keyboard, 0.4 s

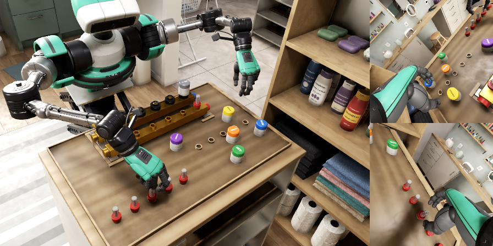R -51 757 594, 0 100 0, 92 0 -38, 43, tips 15 18 124, 24 75 125, 6 76 125, -10 40 66, -21 39 60. L 246 684 991, -1 100 0, -30 0 95, 47, tips 15 -16 124, 24 -78 125, 6 -78 125, -10 -40 66, -21 -39 59. Base. Camera 1707, 4 66 75, 100 -6 0

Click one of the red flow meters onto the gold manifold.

R> d1 f44 x18 thumb 0 11 0 index 0 -10 0 middle 0 -10 0
